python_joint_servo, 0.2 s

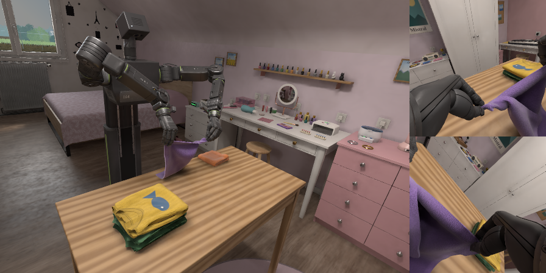R joints 115 15 -129 110 59 -64 104, 523 -47 997, 5 -14 -99, 100 0 5, 0, tips 10 29 105, 14 42 105, 3 42 108, -11 39 102, -24 40 92. L joints 103 57 -126 108 65 -15 70, 540 162 981, -2 -53 -85, -99 15 -7, 1, tips 7 -29 105, 15 -42 105, 4 -44 107, -11 -38 102, -23 -40 92. Torso joints 764. Base. Camera 1243 -529 1387, -67 64 -37, 66 74 8
right.servo_j([2.013, 0.264, -2.251, 1.926, 1.035, -1.112, 1.822])
right.gripper.move(0.000)
right.move_thumb(0.010, 0.029, 0.105)
right.move_index(0.014, 0.042, 0.105)
right.move_middle(0.003, 0.042, 0.108)
right.move_ring(-0.011, 0.039, 0.102)
right.move_little(-0.024, 0.040, 0.092)
left.servo_j([1.794, 1.003, -2.204, 1.892, 1.137, -0.257, 1.223])
left.gripper.move(0.001)
left.move_thumb(0.007, -0.029, 0.105)
left.move_index(0.015, -0.042, 0.105)
left.move_middle(0.004, -0.044, 0.107)
left.move_ring(-0.011, -0.038, 0.102)
left.move_little(-0.023, -0.040, 0.092)
torso.move(0.764)
base.move(0.000, 0.000, 0.000)

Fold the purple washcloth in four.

right.servo_j([1.898, 0.247, -2.235, 1.781, 0.995, -1.093, 1.745])
right.move_thumb(0.015, 0.050, 0.097)
right.move_index(0.016, 0.031, 0.100)
right.move_middle(0.004, 0.034, 0.102)
right.move_little(-0.023, 0.041, 0.092)
left.servo_j([1.696, 0.903, -2.168, 1.724, 1.269, -0.231, 1.043])
left.gripper.move(0.000)
left.move_thumb(0.014, -0.051, 0.097)
left.move_index(0.016, -0.030, 0.101)
left.move_middle(0.004, -0.036, 0.103)
left.move_ring(-0.011, -0.039, 0.102)
left.move_little(-0.023, -0.041, 0.092)
